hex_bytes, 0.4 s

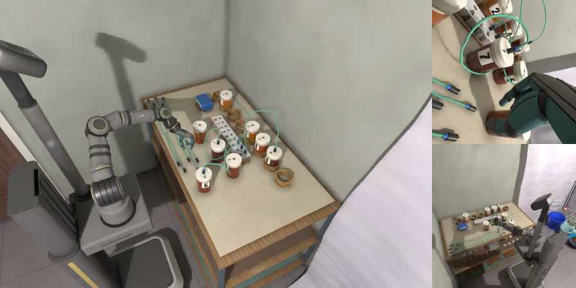R -142 1039 947, 2 93 -36, 100 -3 -1, 15, tips 13 20 105, 13 59 105, 5 36 62. Base. Camera 1187, 0 73 68, 100 0 0

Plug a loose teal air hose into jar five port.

8F78FC89769C5DB5B1D06800800800800800800800800800800800800
